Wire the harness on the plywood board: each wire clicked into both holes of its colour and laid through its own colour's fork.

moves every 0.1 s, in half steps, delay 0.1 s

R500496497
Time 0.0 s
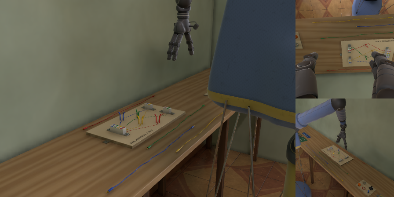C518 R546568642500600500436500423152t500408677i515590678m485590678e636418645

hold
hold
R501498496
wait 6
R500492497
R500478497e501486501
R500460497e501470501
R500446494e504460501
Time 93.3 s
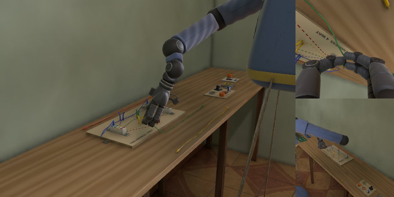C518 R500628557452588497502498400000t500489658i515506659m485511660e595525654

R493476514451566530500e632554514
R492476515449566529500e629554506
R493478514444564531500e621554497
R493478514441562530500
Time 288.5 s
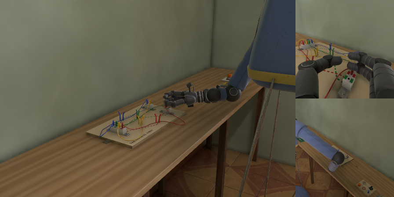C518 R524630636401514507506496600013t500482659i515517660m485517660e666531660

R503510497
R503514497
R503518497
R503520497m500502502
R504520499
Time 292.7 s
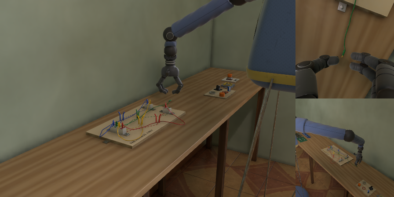C518 R536641702500600500406500535028t500474659i515525660m485525660e621494670

R501542492
R499538496
R500522497
R500506497
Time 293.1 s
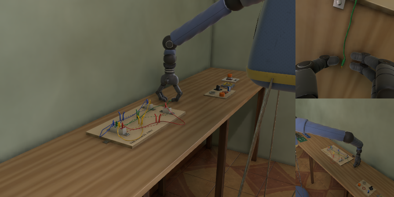C518 R535652700500600500407500537028t500474658i515524660m485524659e618500668

hold
Rt500500501
Rt500503501i500497501m500497501
R502504496t500504501i500496501m500496501
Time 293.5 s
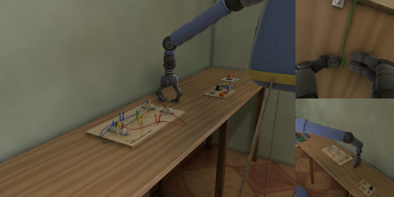C518 R535652700500600500407500537027t500474658i515523659m485524659e618501668

Rt500504501
Rt500504501i500496501m500496501
Ri500496501m500496501
Rt500503501i500496501m500496501
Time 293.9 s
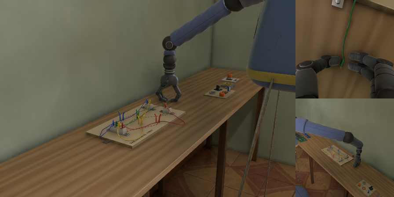C518 R534652700500600500407500536018t500478658i515519660m485519660e618500668

R503504497t500503500i500495500m500496500
Rt500503500i500495500m500495500
Rt500503500i500495500
Rt500503501i500496501m500496501
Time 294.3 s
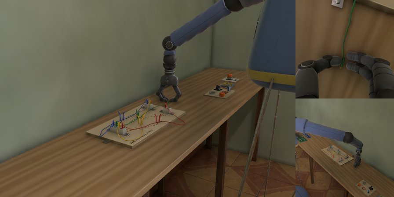C518 R534652700500600500407500536010t500482658i515514659m485514659e618501668

Rt500503501i500496501m500496501
Rt500503501i500496501m500496501
Rt500504501i500496501m500496501
Rt500504501m500496501
